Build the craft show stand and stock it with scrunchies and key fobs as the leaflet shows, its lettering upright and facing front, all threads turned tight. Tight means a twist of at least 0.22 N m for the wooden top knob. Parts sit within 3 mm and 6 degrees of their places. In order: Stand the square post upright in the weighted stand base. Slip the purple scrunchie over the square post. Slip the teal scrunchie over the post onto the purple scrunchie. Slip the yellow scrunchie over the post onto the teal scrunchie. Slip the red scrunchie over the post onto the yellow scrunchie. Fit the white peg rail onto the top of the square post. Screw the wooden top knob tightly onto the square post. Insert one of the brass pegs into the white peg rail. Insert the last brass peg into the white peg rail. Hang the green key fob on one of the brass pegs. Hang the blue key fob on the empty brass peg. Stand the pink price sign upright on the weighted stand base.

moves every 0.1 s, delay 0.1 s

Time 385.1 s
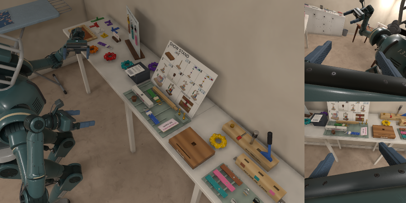C546 R427709424568550554570478432110e383743350 L394709528513507401401491486110e335758586

hold
R500498500 L500498500
R500494500e500494500 L500494500e500494500
R500488500e500488500 L500488500e500487500
R500482500e500482500 L500482500e500482500
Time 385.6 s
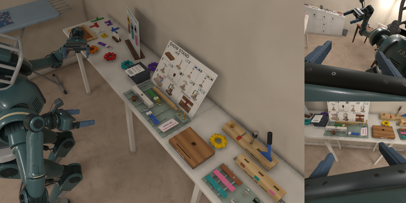C546 R427706424568550554570478432110e383740350 L394706528513507401401491486110e335756587

R500477500e500477499 L500477500e501479500
R500474500e501473499 L500474500e502476500
R500476500e500476499 L500477500e501478500
R500479500e500479500 L500479500e500479500
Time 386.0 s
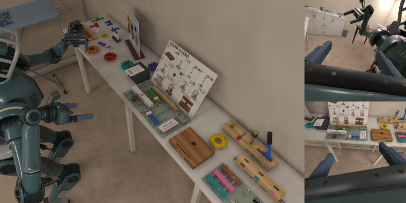C546 R427696424568550554570478432110e383729349 L394695528513507401401491486110e336745587

R500481500e500481500 L500480500e499480500
R500481500e500481500 L500480500e500480500
R500481500e500481500 L500481500e499481500
R500481500e500481500 L500481500e499481500
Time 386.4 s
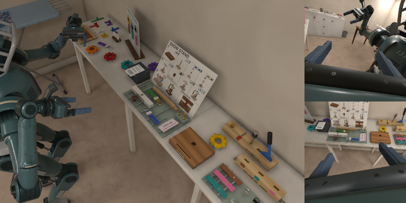C546 R427687424568550554570478432110e383720349 L394686528513507401401491486110e336737587

R500480500e500481500 L500481500e500480500
R500481500e500481500 L500481500e500481500
R500482500e500482500 L500481500e500481500
R500481500e500481500 L500481500e500481500
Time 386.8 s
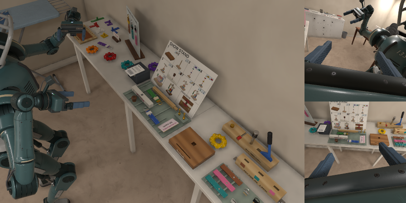C546 R427678424568550554570478432110e383712349 L394677528513507401401491486110e336728587

R500480500e500480500 L500480500e500480500
R500480500e500480500 L500481500e500480500
R500482500e500483501 L500482500e499482500
R500486500e500487502 L500486500e497484499
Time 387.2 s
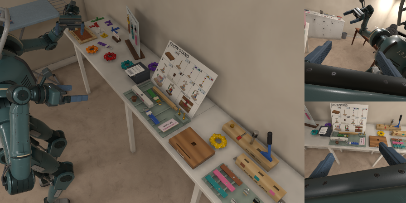C546 R427670424568550554570478432110e383703349 L394669528513507401401491486110e336719587

R500493500e499494502 L500493500e497490499
L500498500
hold
R500499500
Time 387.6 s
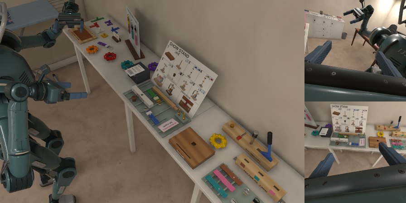C546 R427668424568550554570478432110e383702350 L394667528513507401401490486110e335717586

hold
hold
B501499501
B507495503
B514490506
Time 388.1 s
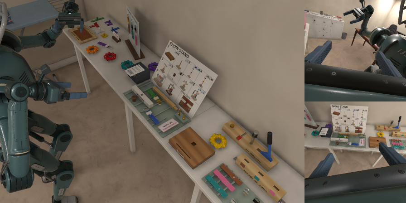C546 R427668424568550554570478432110e385702350 L394667528514507401401491486110e336717586

B522485510
B530479514
B536475517
B541472519
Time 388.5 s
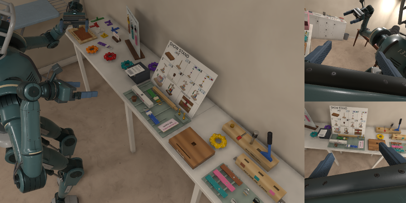C546 R445668425565550557573478435110e404702349 L407667528518507402402491482110e346717584

B545469521
B548467522
B549466522
B550466523
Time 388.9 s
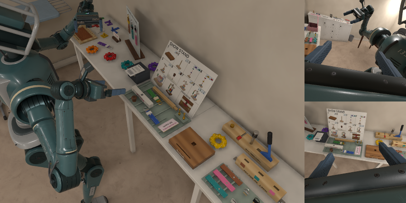C546 R469668429562550560577478440110e437702351 L425667529523507403403491476110e363717581

B549467523
B546469521
B543471520
B537474517
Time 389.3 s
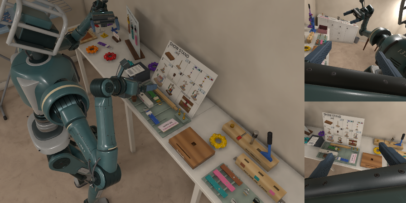C546 R499668435557550565581478446110e469702354 L449667532531507405405490469110e380717579

B531478515
B525483512
B518488508
B510493504
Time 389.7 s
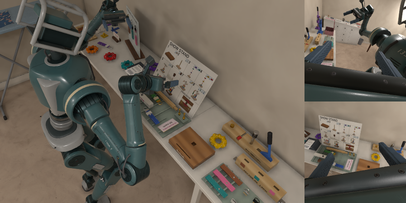C546 R513668439555550567583478449110e487702357 L459667534534507406407490466110e389717578

hold
hold
hold
hold
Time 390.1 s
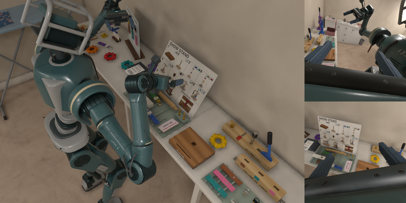C546 R515668439555550567583478449110e488702357 L460667534534507406407491465110e390717578

hold
R498511512502494505460 L509503513500495505500
R496523525504488510460 L518508528501490510500
R496534535506483514460 L526514539501485515500
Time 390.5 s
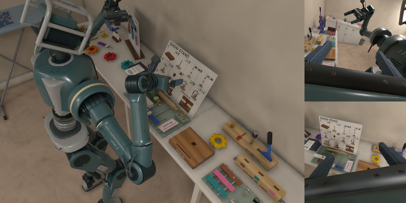C546 R514671443548551571587483454102e487705358 L463668538539509408409486460110e389714579

R495539541508480516460 L531520545502482518500
R493541544508478516460 L532527547502480520500
R493540544508478515460 L530531546502480519500
R494536539507480512460 L526532540503482517500
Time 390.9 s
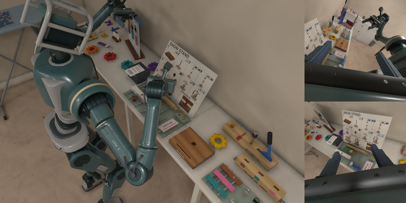C546 R512689461511550586598509482066e487711360 L476678558557525422430465438110e387708582

R495533535506482510467e511495507 L522533535503483516500
R496533535504483509500e517508520 L520536533503483515500
R496536536503483507500e519529538 L520540534504483515500
R496539540502482506500e517537549 L520546535504482517500
